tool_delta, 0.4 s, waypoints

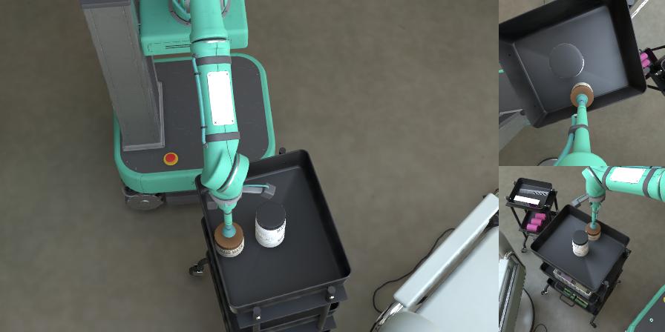R -51 1535 661, 0 100 0, 10 0 -100, 0. Camera 2291, 0 88 48, 100 0 0

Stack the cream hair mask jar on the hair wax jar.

R500499520500500500500
